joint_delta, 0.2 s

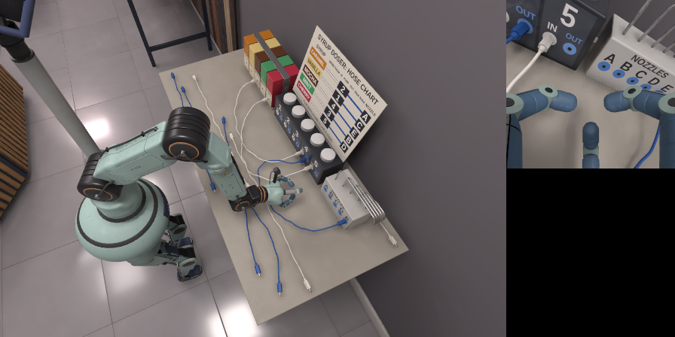R joints 26 44 121 -26 -54 98, 581 -198 90, 90 -6 -44, -7 -100 -1, 32, tips 0 -24 133, 20 12 133, -20 12 133. Torso joints 318. Base. Camera 246 -564 1086, 20 45 -87, 91 -40 -1

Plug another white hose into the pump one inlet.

R484474525629548426499t500501501i500500500m500500500
